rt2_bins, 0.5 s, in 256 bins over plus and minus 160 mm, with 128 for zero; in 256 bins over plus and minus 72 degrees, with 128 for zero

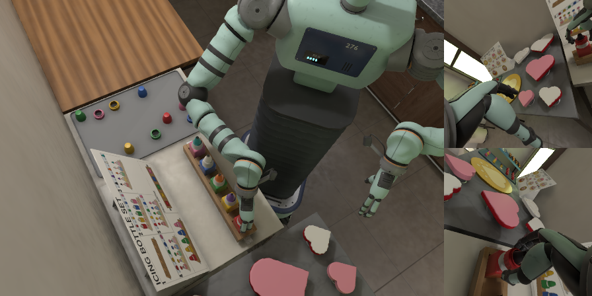R 503 -87 111, 0 -2 -100, 96 28 -1, 45, tips 13 10 104, 18 68 105, 4 68 105. L 374 210 245, 0 0 -100, -100 0 0, 81, tips 13 10 103, 18 -89 104, 3 -90 105. Base. Camera 799 -136 1137, -44 -8 -90, -31 95 7

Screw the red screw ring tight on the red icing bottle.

0 127 127 128 128 128 220 111 128 128 128 128 128 128 128 128 128 128 128 128 128 128 128 0 128 128 128 128 128 128 128 128 128 128 128 128
